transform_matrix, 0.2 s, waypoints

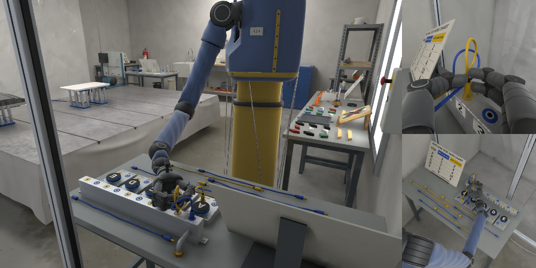R 955 -297 119, 88 47 0, 47 -88 -5, 2, tips 0 -14 158, 15 7 161, -15 14 160. Base. Camera 1641 -108 605, -93 -15 -34, -16 99 0
matrix: 0.027 0.468 0.883 0.955 -0.045 -0.882 0.469 -0.297 0.999 -0.053 -0.003 0.119; gripper: 0.002; thumb: 0.000 -0.014 0.158; index: 0.015 0.007 0.161; middle: -0.015 0.014 0.160
base: 0.000 0.000 0.000

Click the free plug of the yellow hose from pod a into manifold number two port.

matrix: 0.034 0.465 0.885 0.953 -0.036 -0.884 0.466 -0.297 0.999 -0.047 -0.013 0.105; gripper: 0.001; thumb: 0.000 -0.011 0.157; index: 0.015 0.005 0.159; middle: -0.015 0.011 0.159
base: 0.000 0.000 -0.001
